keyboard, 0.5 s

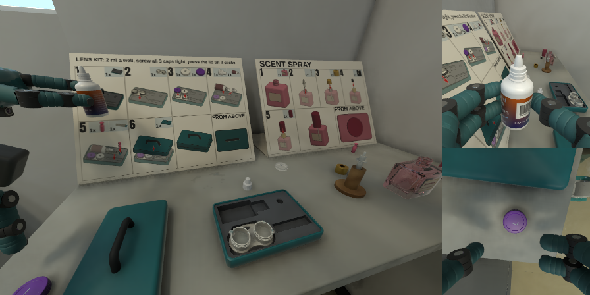R -224 174 66, 0 100 0, 40 0 -92, 55, tips 0 -43 143, 12 30 132, -12 29 131. L -224 34 260, 94 18 30, 30 1 -95, 26, tips 0 22 145, 12 -21 146, -12 -21 146. Base. Head -14 26. Camera 217, 0 44 90, 100 0 0

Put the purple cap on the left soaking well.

R> x18 thumb 0 9 -6 index 0 -1 -1 L> x14
